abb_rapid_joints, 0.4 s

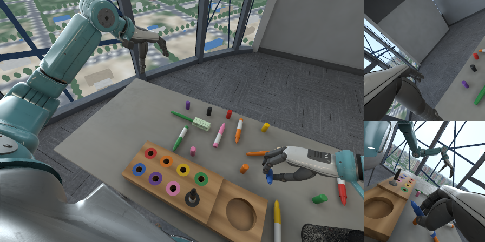R joints 62 45 -63 103 107 -57 -42, 435 -75 105, -18 30 -94, 11 95 29, 11, tips 15 34 124, 21 61 125, 4 60 125. L joints 41 57 -4 104 60 -78 6, 559 410 221, 14 -3 -99, -98 17 -14, 96, tips 15 12 123, 21 -106 124, 4 -106 125. Torso joints 239. Base. Head 32 51. Camera 161 41 537, 53 34 -77, 54 -84 0
T_ROB_R: MoveAbsJ [62.2,44.6,-63.4,102.5,107.1,-56.6,-42.3], vmax, fine, tool0;
T_ROB_R: g_MoveTo 11.4;
T_ROB_R: Set_thumb [15.2,33.8,123.7];
T_ROB_R: Set_index [21.2,60.8,125.0];
T_ROB_R: Set_middle [4.4,59.6,125.2];
T_ROB_L: MoveAbsJ [41.1,56.8,-4.5,103.8,60.2,-78.2,5.9], vmax, fine, tool0;
T_ROB_L: g_MoveTo 96.0;
T_ROB_L: Set_thumb [15.2,12.0,123.1];
T_ROB_L: Set_index [21.2,-105.7,124.2];
T_ROB_L: Set_middle [4.1,-106.2,125.3];
Set_torso [238.7];
Set_base [0.0,0.0,0.0];
Set_head [32.4,50.8];

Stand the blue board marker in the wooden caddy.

T_ROB_R: MoveAbsJ [62.9,35.3,-67.8,106.0,103.2,-49.5,-20.9], vmax, fine, tool0;
T_ROB_R: g_MoveTo 0.0;
T_ROB_R: Set_thumb [16.2,43.3,120.7];
T_ROB_R: Set_index [20.8,55.0,123.4];
T_ROB_R: Set_middle [4.5,56.1,123.5];
T_ROB_L: MoveAbsJ [41.1,56.8,-4.5,103.7,60.2,-78.2,5.8], vmax, fine, tool0;
